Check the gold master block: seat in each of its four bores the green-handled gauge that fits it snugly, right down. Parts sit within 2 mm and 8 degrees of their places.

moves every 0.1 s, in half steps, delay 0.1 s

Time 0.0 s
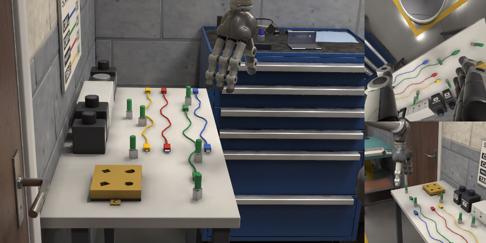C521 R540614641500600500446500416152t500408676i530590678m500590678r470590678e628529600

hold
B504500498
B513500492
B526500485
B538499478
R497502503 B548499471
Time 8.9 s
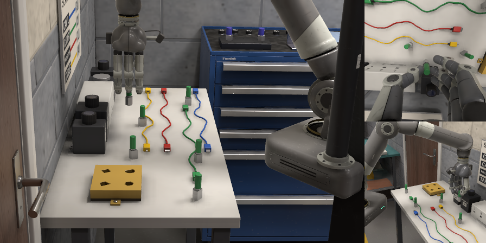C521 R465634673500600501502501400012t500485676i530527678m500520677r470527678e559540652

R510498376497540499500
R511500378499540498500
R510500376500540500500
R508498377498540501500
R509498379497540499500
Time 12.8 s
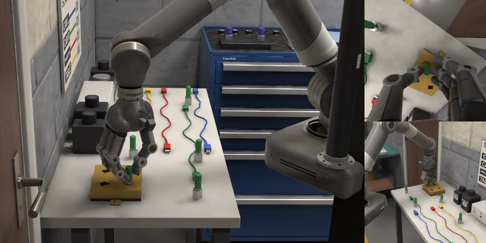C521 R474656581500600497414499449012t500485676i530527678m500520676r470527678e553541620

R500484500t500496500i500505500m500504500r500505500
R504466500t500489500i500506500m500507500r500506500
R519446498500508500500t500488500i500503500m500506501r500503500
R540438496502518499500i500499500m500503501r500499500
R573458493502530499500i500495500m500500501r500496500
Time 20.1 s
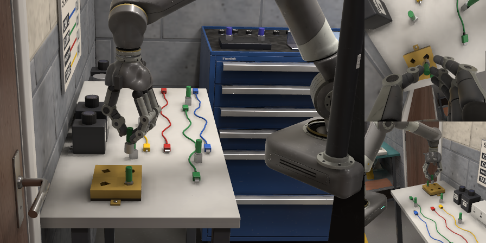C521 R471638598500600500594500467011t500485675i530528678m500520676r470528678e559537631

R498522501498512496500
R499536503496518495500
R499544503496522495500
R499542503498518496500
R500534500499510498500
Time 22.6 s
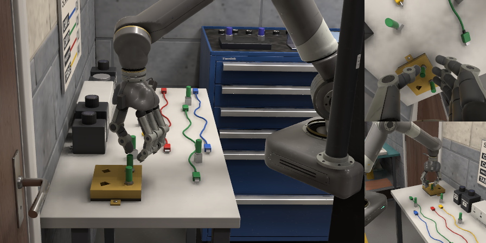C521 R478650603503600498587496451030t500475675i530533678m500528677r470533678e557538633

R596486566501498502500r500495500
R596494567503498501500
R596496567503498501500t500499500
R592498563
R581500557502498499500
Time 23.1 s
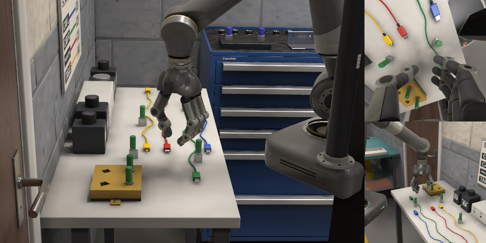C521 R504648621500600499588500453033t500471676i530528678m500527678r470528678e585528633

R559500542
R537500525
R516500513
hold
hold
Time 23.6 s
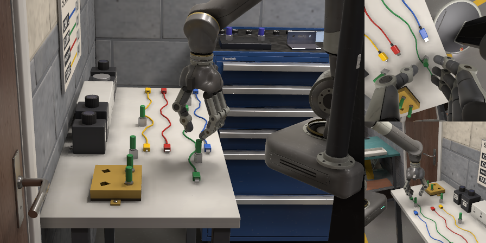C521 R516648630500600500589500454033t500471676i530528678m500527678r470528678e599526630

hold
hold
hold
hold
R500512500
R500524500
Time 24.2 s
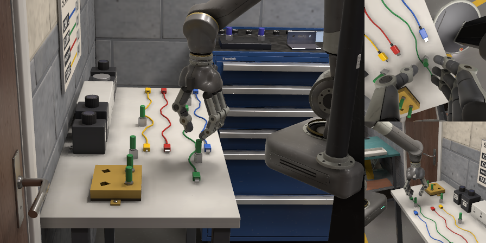C521 R515648630500600500589500453033t500470676i530528678m500527678r470528678e599526630

R500536500
R502542499
R502536499
R500524500
R500510500501500502500
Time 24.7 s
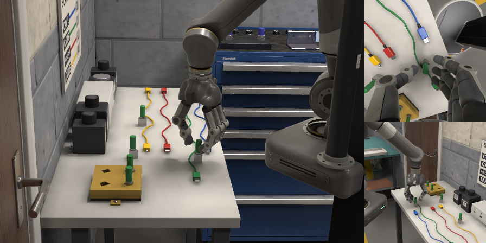C521 R516657630501600500589499453033t500470676i530528678m500527678r470528678e593526632

hold
hold
hold
Rt500504501m500497501
Rt500507499m500494498
Rt500508499m500494498
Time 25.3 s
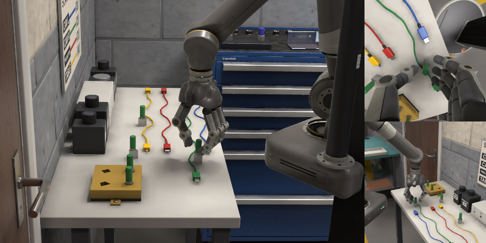C521 R516658629500600500589500453033t500471676i530528678m500527678r470528678e592527632

Rt500508498m500494498
Rt500508499m500494499
Rt500507499m500495499
Rt500507499m500495499
Rt500507499m500494498
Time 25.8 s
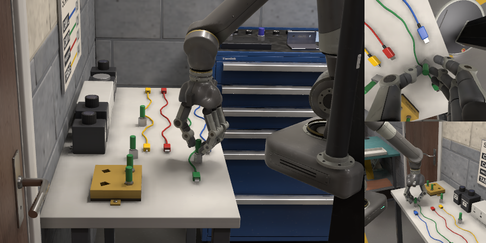C521 R516658630500600500589500453014t500481675i530528678m500518676r470528678e592527632

Rt500507499
Rt500507499
Rt500508498
Rt500507498
R500498500m500492497
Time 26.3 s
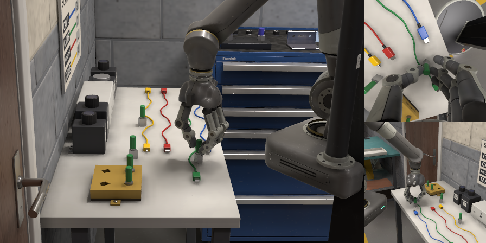C521 R516658630500600500589500453011t500485675i530528678m500519676r470528678e592527632

R500484500
R496464500500502500500
R483436492500512500500
R469418483500522500500
R445420469500536500500
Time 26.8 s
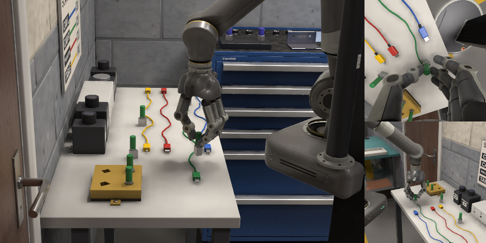C521 R514650629500600500587500450011t500485675i530528678m500520676r470528678e596526631

R424434459499552498500
R405456451499562498500
R398476446500568500500
R397490442500570500500e399524508
R395498443500572500500e396532497
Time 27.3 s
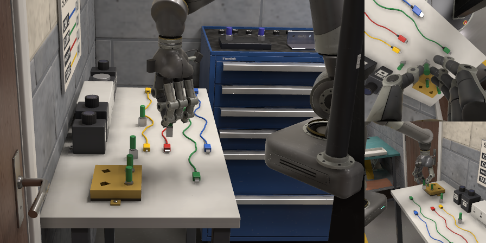C521 R493634617500600500552500414011t500485675i530528678m500520676r470528678e583528634

R395504443500570500500
R398506444499570503500
R408508448499564503500
R423512457499552503500
R446516471501536502500
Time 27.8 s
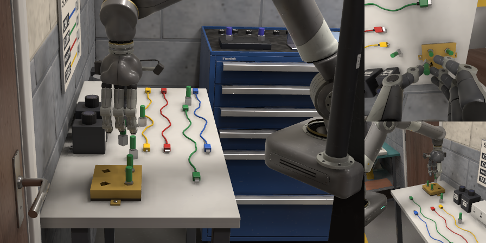C521 R465635601501600500487500401011t500485675i530528678m500520676r470528678e555540630

R469516483499522503500
R487508495499510503500
hold
hold
hold
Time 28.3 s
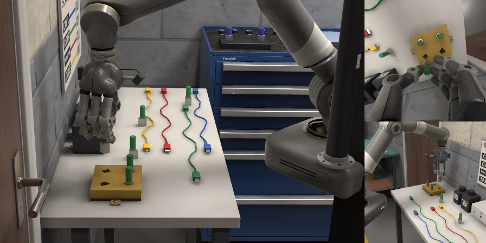C521 R457638597501600500468500405011t500485675i530528678m500520676r470528678e547545627

R500500500
hold
hold
R501514502500502500500
R501530502498504501500
R502546504497506499500
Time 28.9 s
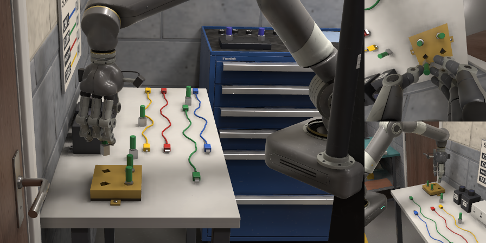C521 R457640597501600500467500405011t500485675i530528678m500520676r470528678e547545627

R503552503497506499500
R502542504
R501526502
R500522500
R500524500
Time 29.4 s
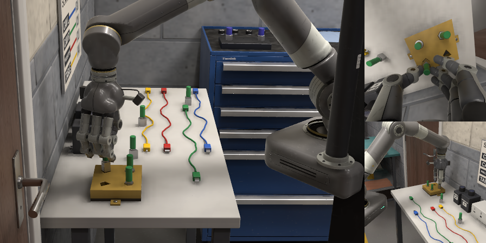C521 R457651598501600498464499407011t500485675i530528678m500520676r470528678e544547628

R500526500
R501522502
R503512501
hold
R500502500
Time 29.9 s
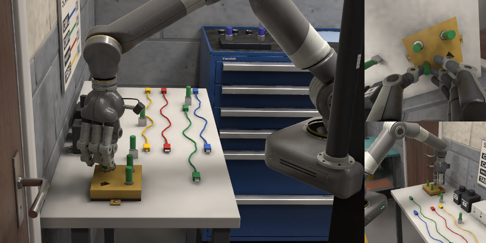C521 R457656598501600498464499407011t500485675i530528678m500520676r470528678e543548628

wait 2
Rt500504499m500494498
Rt500501499m500498499
Rt500499500i500501500m500501500r500501500
R500500500t500498500i500503500m500502500r500503500
R500488500t500496500i500504500m500503500r500504500
R501468502t500495500i500505500m500504500r500505500
R506446513t500487500m500507501
R513436529i500500499m500504501r500501500
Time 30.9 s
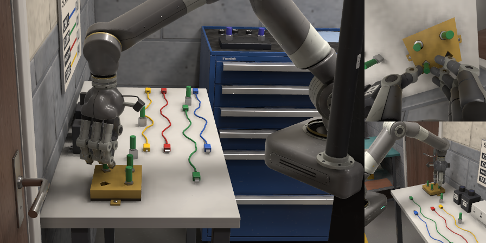C521 R457653598501600498464499407018t500482675i530531678m500523676r470531678e544548628

R523456560502500499500i500497500m500502501r500497500
R535484587i500495500m500500501r500495500
R541498600
R541500600500498500500
R538502588503498501500
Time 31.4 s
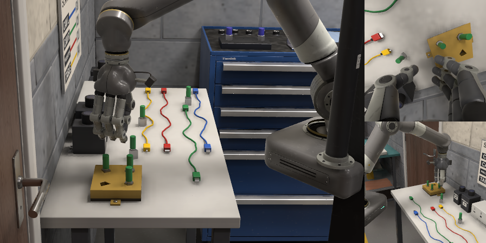C521 R464644616500600499464499407034t500471676i530529678m500527678r470529678e555540635

R532508575
R521516550
R510520524
R501514508
hold
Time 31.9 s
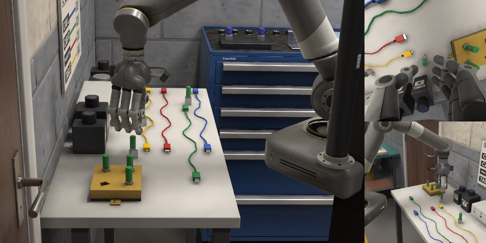C521 R471647633500600500465500406034t500470676i530528678m500527678r470528678e561537639

hold
hold
hold
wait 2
R500510500
R500524500
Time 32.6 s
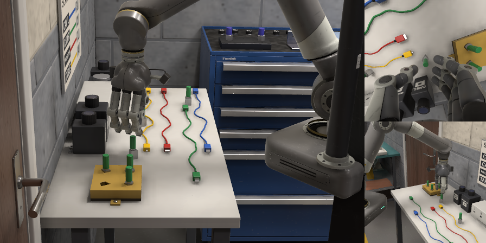C521 R471648634500600500465500406034t500470676i530528678m500527678r470528678e561537640

R500536500
R500542500
R500534500
R502524499
hold
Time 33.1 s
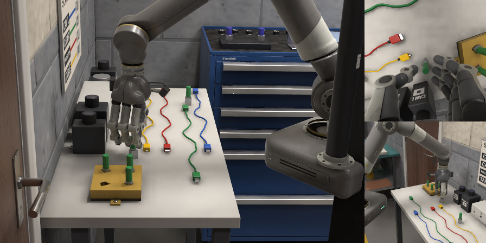C521 R471657633500600500465500406034t500470676i530528678m500527678r470528678e557539640

R500502500
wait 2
Rt500505501m500496500
Rt500507500m500494498
Rm500494498
Rt500508499m500494498
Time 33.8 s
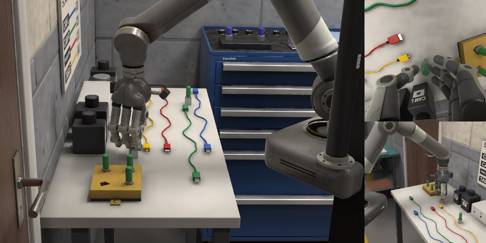C521 R471658633500600500465500406028t500473676i530528678m500524678r470528678e556539640

Rt500508498m500494498
Rt500508498m500495499
Rt500508498m500495499
Rt500507499m500495499
hold
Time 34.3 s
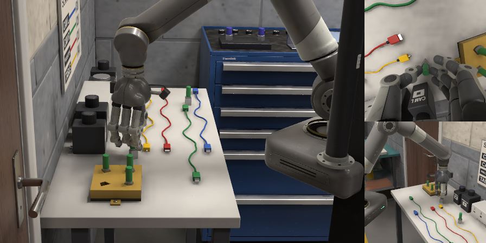C521 R471658633500600500465500406013t500482674i530528678m500518676r470528678e556539640

Rm500494498
Rt500504499
hold
R500498500
R500482500
R498462496500504500500
R497434484500516500500
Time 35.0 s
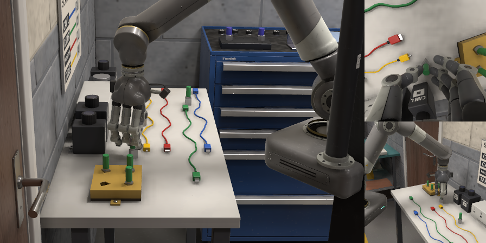C521 R471657633500600500465500406012t500484675i530528678m500519676r470528678e557539640

R492416466500530500500
R486418443500550500500
R480436424499570498500
R478458414499578498500e486506456
R477478412500578500500
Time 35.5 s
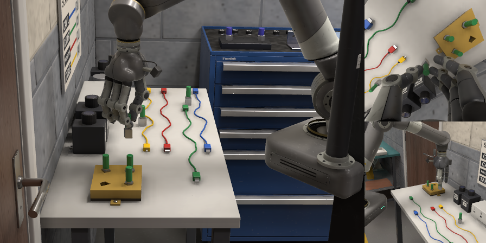C521 R468637621500600500432500427012t500484675i530528678m500519676r470528678e561536634

R479490411500578500500
R478498414500580500500
R477502412500580500500
R479504411500578500500
R481506419498576501500
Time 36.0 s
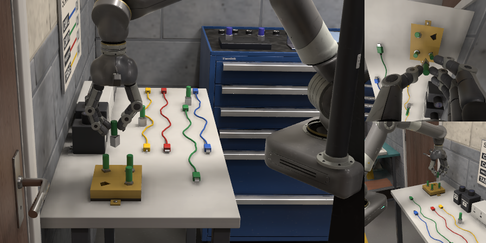C521 R462634596501600500400501495012t500484675i530528678m500519676r470528678e554541622

R484510426498568501500
R488514446501548502500
R491516469501528502500
R497508488498514501500
R499500498498504501500
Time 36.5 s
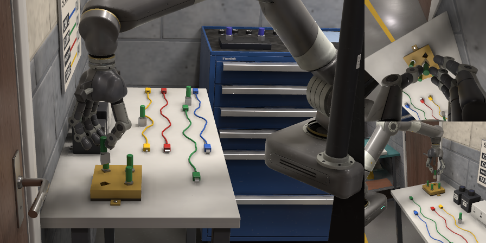C521 R458638579501600501412500547012t500484675i530528678m500519676r470528678e548546612

hold
hold
R501500502
hold
hold
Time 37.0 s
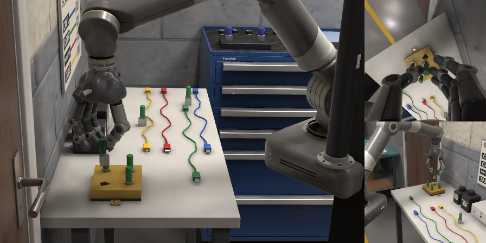C521 R458638579501600500413500549012t500484675i530528678m500519676r470528678e548547612

hold
R500514500501498502500
R503530501501496502500
R503546501500496500500
R501552502500496500500
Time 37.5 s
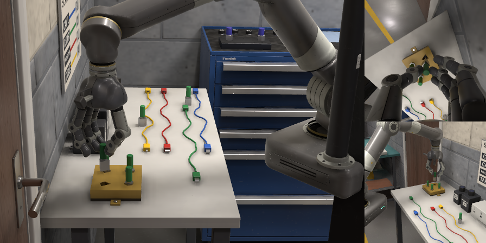C521 R458643579500600500412500547012t500484675i530528678m500519676r470528678e548547612

R500542500
R502528499
R502520499
R503522501
R500524500
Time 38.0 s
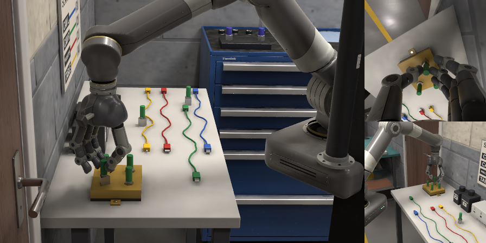C521 R458653579500600500411500546012t500484675i530528678m500519676r470528678e545549611

R500524500
R500514500
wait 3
Rt500502499m500497499
Rt500501500m500499500
Rt500498500i500502500m500501500r500502500
Rt500497500i500503500m500503500r500503500
Rt500496500i500505500m500504500r500505500
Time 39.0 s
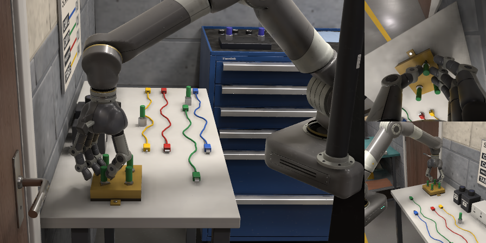C521 R458656579500600500411500546014t500483675i530529678m500520676r470529678e544550611

Rt500489500i500505500m500507501r500505500
Rt500489500i500502500r500502500
Ri500498500m500504501r500498500
Rt500495500i500495500m500502501r500495500
Ri500496500m500502501r500496500
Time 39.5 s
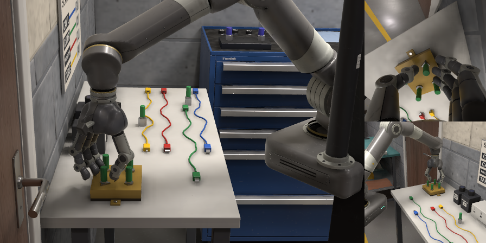C521 R458657579500600500411500546032t500471675i530532678m500527677r470532678e544550611

Rt500498500
hold
R501492502
R501476502
R500452500
R502426499
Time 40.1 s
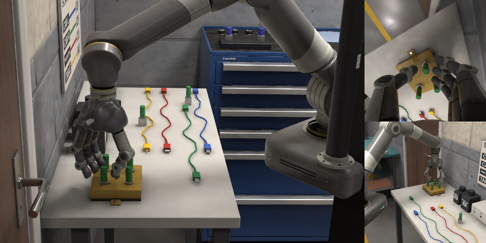C521 R458654579500600500411500546036t500469675i530529678m500528678r470529678e545549611

R511406500
R524396501
R538402501
R548416501
R546438502
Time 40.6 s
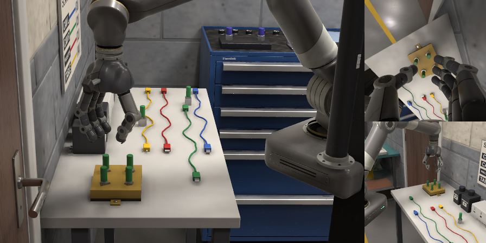C521 R463629579499600500411499546036t500469675i530529678m500528678r470529678e554542614

R534460503
R518478501
hold
R502500499
hold
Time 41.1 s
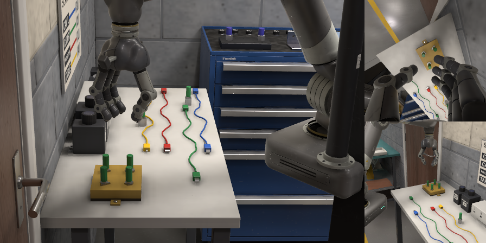C521 R471619579499600500411499546036t500469675i530529678m500528678r470529678e562537616

hold
hold
hold
hold
hold
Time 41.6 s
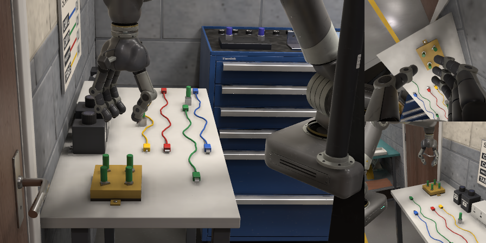C521 R471619579500600500411500546036t500469675i530529678m500528678r470529678e562537616

hold
hold
hold
hold
hold
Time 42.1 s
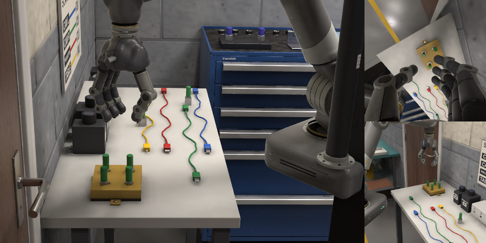C521 R471619579500600500411500546036t500469675i530529678m500528678r470529678e562537616

done
